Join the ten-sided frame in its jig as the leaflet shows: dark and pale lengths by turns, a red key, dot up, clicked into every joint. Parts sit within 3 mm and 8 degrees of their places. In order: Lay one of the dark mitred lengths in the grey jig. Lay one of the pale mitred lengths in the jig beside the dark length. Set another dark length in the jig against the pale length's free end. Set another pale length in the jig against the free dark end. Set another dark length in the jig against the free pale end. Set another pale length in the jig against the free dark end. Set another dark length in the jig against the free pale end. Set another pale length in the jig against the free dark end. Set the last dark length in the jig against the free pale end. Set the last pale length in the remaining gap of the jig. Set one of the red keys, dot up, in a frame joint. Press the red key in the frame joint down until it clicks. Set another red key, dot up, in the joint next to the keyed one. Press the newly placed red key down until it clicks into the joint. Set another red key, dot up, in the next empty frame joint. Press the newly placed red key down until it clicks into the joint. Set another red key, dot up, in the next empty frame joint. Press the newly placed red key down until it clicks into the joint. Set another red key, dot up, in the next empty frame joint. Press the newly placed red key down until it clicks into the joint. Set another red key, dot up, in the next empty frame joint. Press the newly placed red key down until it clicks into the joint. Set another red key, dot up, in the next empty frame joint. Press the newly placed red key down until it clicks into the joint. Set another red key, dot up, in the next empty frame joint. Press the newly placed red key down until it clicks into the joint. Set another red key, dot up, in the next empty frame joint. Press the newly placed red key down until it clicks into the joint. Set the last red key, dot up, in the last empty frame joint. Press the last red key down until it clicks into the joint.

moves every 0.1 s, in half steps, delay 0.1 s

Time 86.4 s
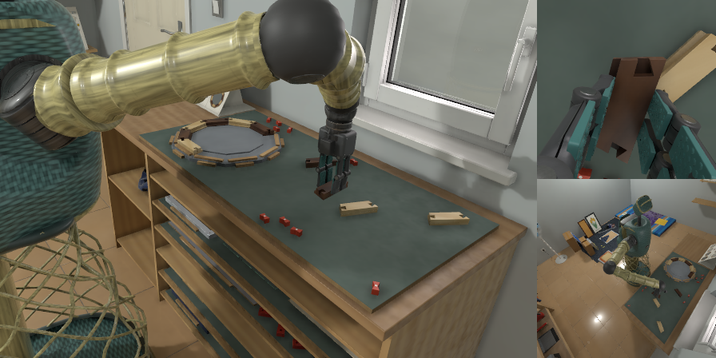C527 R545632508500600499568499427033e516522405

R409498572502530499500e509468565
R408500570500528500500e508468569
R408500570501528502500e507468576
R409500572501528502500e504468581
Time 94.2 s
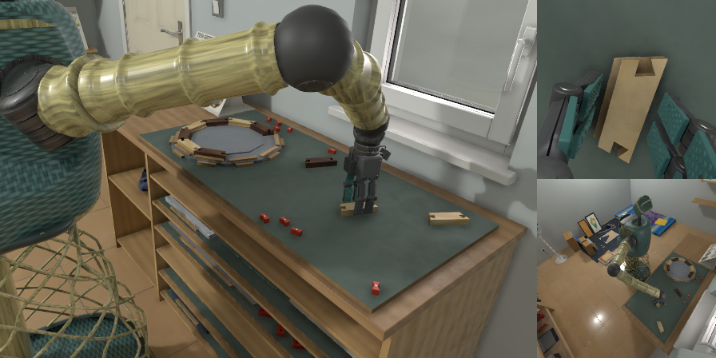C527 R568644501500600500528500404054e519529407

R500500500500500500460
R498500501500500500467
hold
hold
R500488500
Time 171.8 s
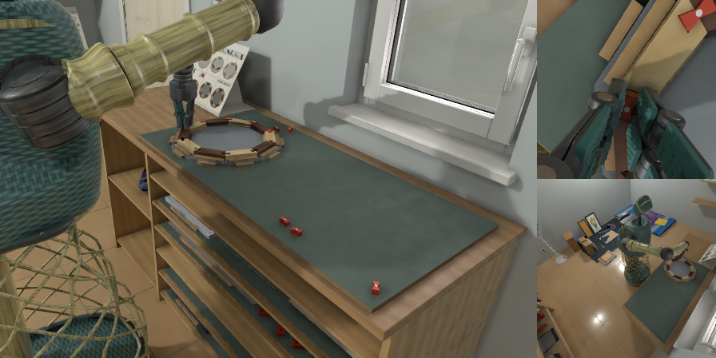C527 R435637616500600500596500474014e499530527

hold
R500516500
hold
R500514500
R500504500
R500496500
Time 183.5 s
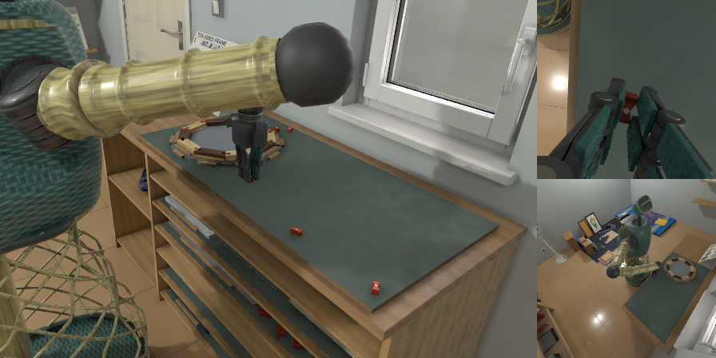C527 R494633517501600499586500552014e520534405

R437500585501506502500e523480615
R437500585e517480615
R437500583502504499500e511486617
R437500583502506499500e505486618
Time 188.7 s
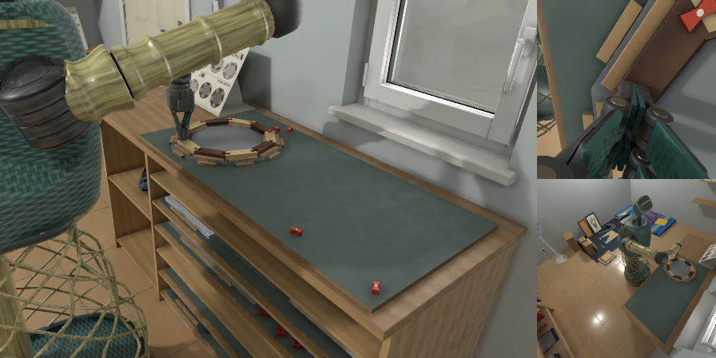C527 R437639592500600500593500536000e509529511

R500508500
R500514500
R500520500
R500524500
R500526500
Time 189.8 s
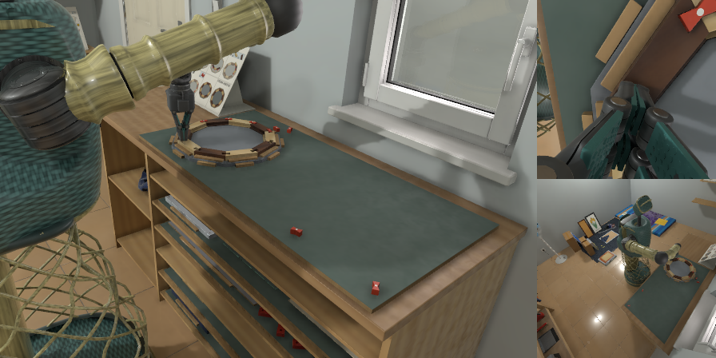C527 R437639592500600500593500536012e509529511

R521470511500508500500
R547474523500514500500e509492479
R575486536500518500500e516508479
R592496547500520500500e515516484
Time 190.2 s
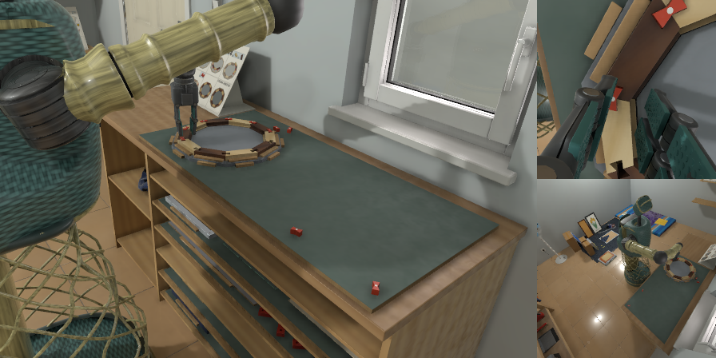C527 R444633595500600500596500529030e511528507

R600500551500518500500e513518489
R600500551500518500500e510518492
R598500551500518500500e508518497
R597500550501518497500e505520502
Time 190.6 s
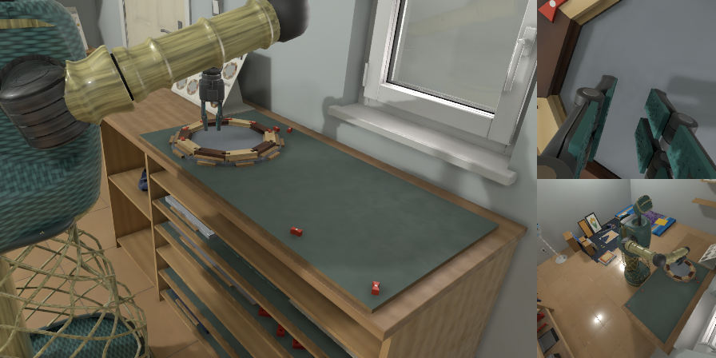C527 R466633606499600499599501515030e513532505

R597500550501518497500e503520508
R598502551502518499500e500522513
R598500551502518499500e498522518
R598500551501518497500e496524523
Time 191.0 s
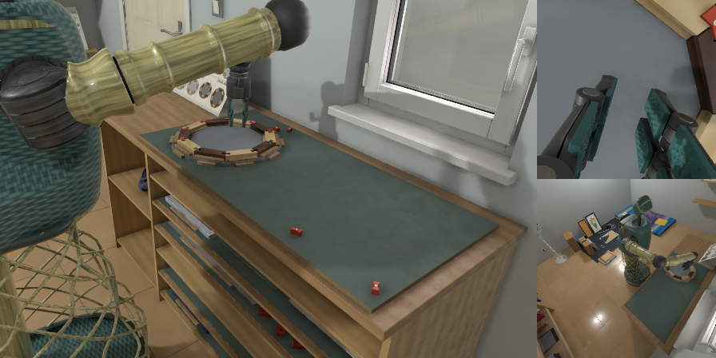C527 R487633618499600500600501501030e514537507

R598500551501518497500e493524526
R598500551501518497500e490528531
R598502551499518498500e486534537
R595502550501520497500e484534542
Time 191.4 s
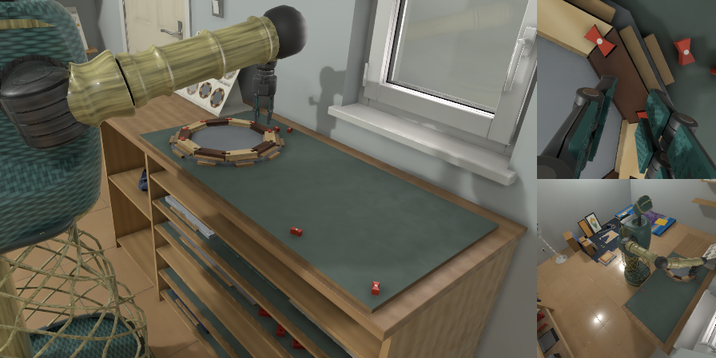C527 R509633629499600499599501488030e512544514

R587506547501520497500e480534544
R575514541501518497500e478536544
R549524529501516497500
R527528516501512497500
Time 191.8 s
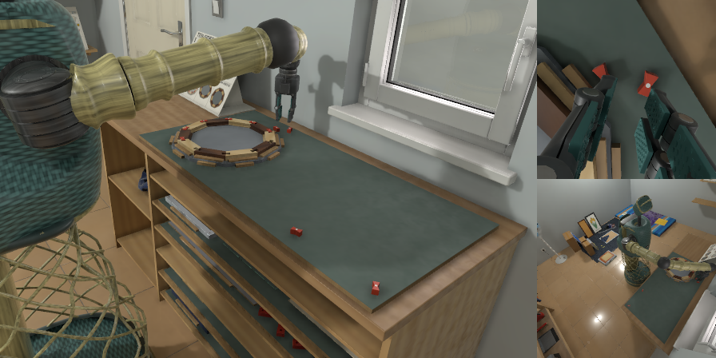C527 R527635638499600499596501474030e508552523

R509518507501506497500
hold
hold
hold
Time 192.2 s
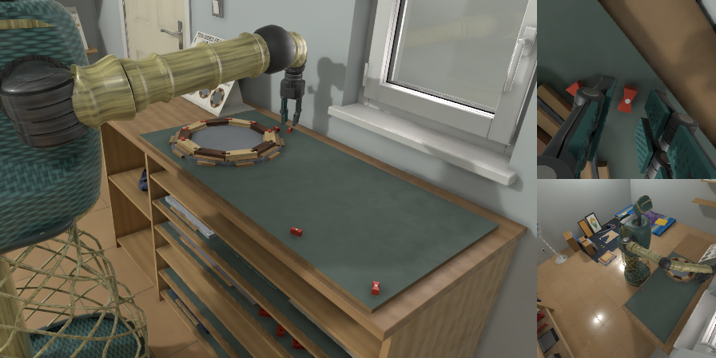C527 R529639639500600500595500470030e507554524

R500514500500498500500
R500528500500496500500
R498530501
R500522500
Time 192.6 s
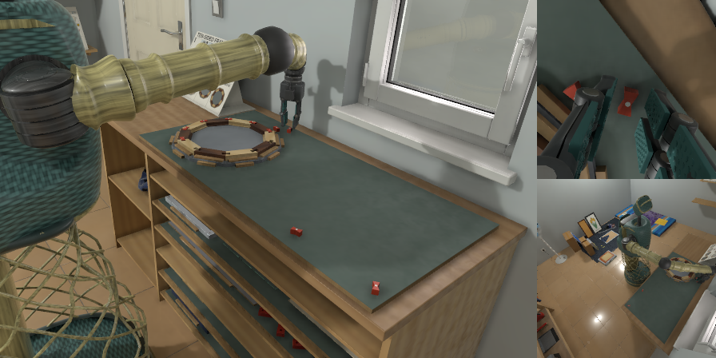C527 R529642639500600500596500471030e507556525

R500512500
hold
hold
R498500501500500500470
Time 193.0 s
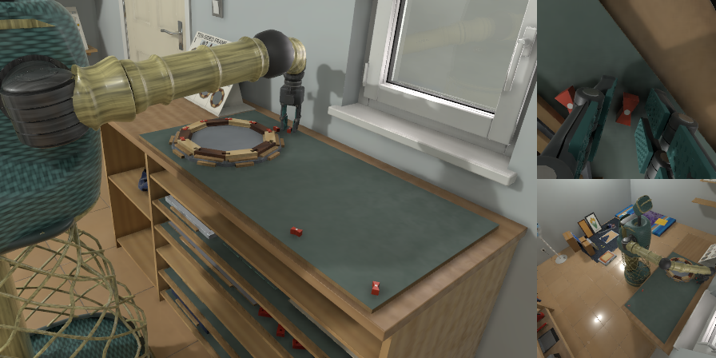C527 R529645639500600500596500471030e507557525

hold
hold
hold
hold
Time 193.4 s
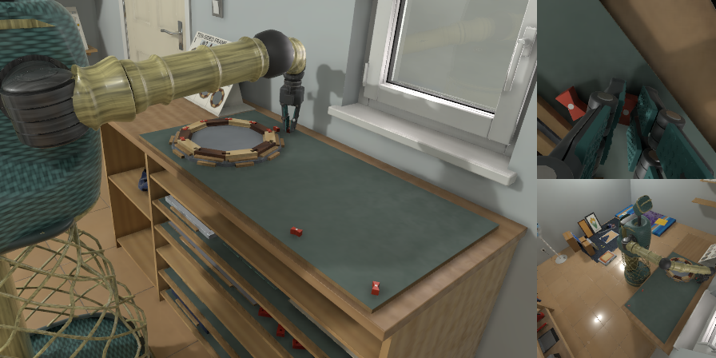C527 R529645639500600500596500471014e507557525

hold
R500488500
R497474499500498500500e504490492
R488456491500486500500e510480481
R475448479500474500500
R456454461500470500500
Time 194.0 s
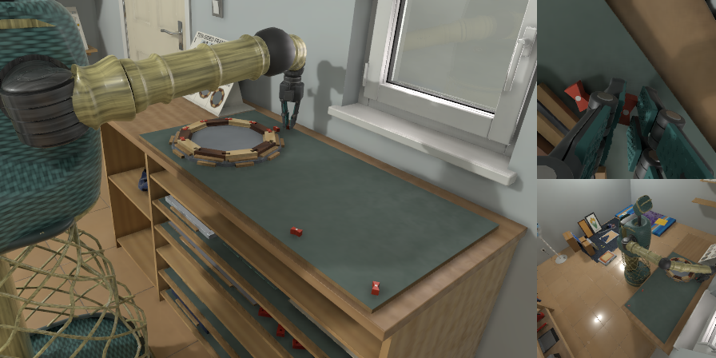C527 R527638638500600500598500478014e509551521

R435470445498468501500
R427486435499468503500e530464438
R425496434499468503500e529476440
R425502434499468503500e523478447
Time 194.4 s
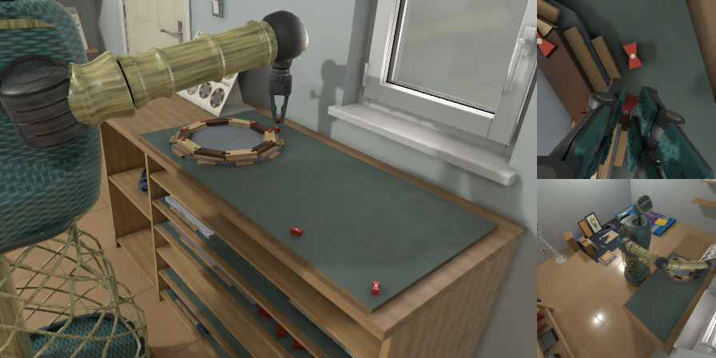C527 R515633628501600500600499499014e513543512

R423502435499468503500e518476451
R422500433499470503500e517480453
R425500434498470501500e515484458
R425500434498468501500e513488461
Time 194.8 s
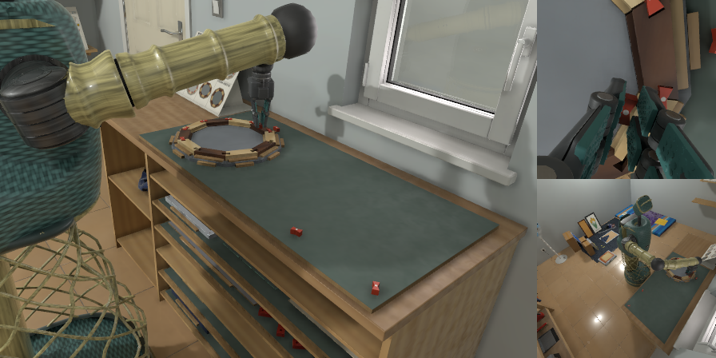C527 R499633614500600501597499523014e518538500

R423502435498468501500e510486464
R421502435499468503500e508486469
R421500435499468503500e506488475
R423500437498468501500e506488475
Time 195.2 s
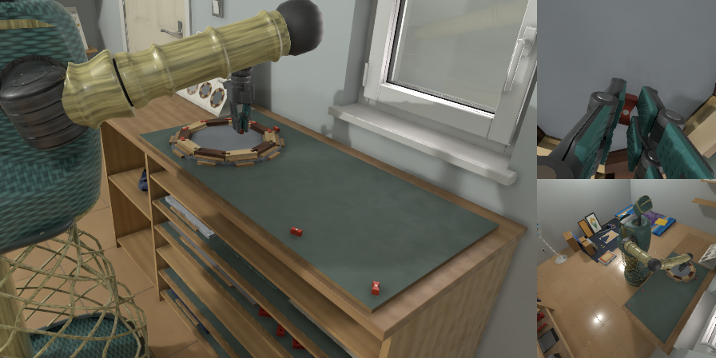C527 R480633597501600501588499548014e520534490

R423502435498468501500e503490480
R423500435498468501500e504490482
R423500437499468503500e503490484
R430502443499470503500e499490492
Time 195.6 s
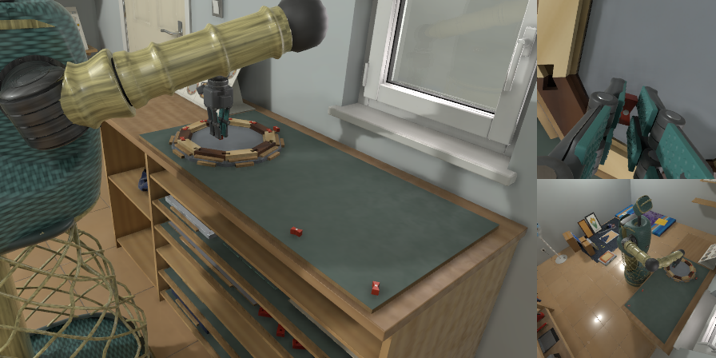C527 R464633583501600500574499568014e521531486

R439504450498470501500e500498496
R458510466498472501500
R476516481498478501500
R491512493499488503500
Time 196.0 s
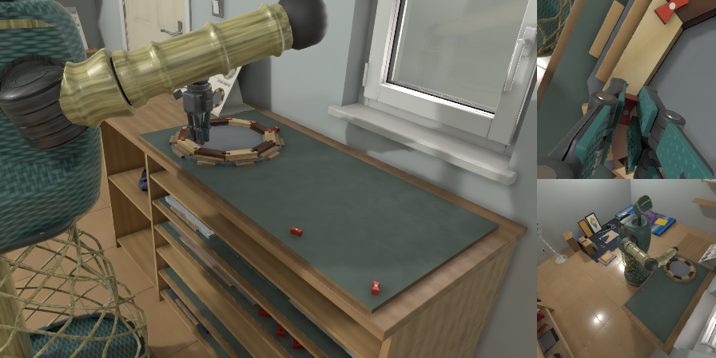C527 R453634574501600500559499581014e521531486

hold
R500500500500498500500
hold
hold
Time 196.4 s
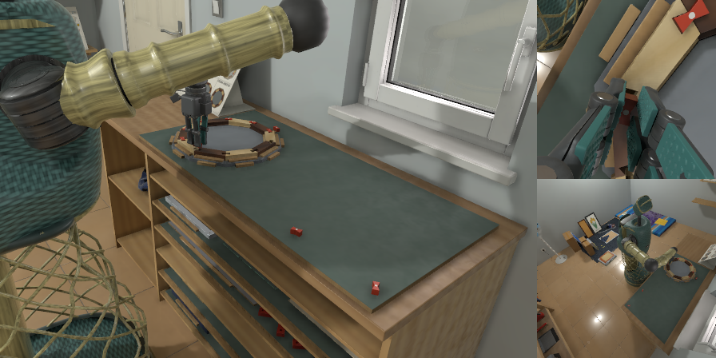C527 R452635573500600500554500584014e521531486

R499506503
R499510503
R499512503
R500510500
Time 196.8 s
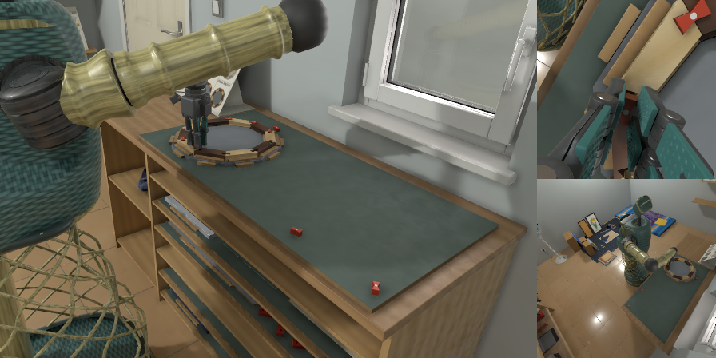C527 R452637574500600500554500584014e521532487

R500512500
R500512500
R500508500e503510501
hold
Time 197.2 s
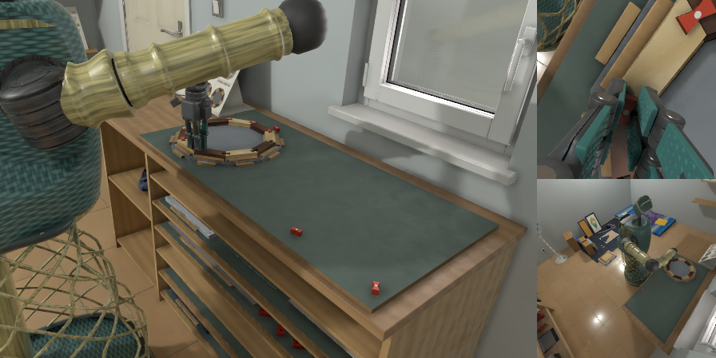C527 R452639574500600500554500584014e521534488

hold
hold
R498500501500500500510
R498500501500500500508
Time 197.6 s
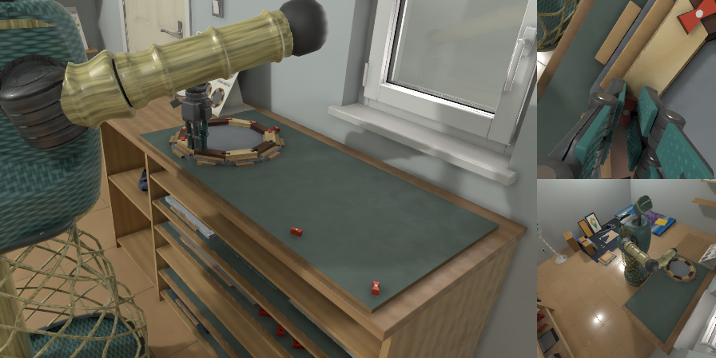C527 R452639574500600500554500584014e521534488

hold
R500500500
R500498500
R500494500
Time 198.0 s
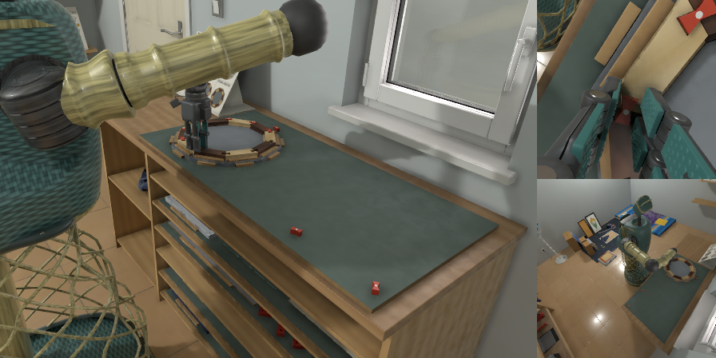C527 R452639574500600500554500584022e521534488

R500490500500500500478
R500492500
hold
hold
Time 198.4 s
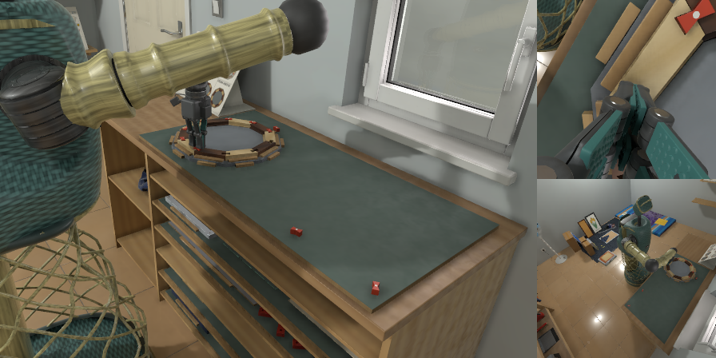C527 R452638574500600500554500584000e521533487

hold
R498504501
R498508501
R500508500
hold
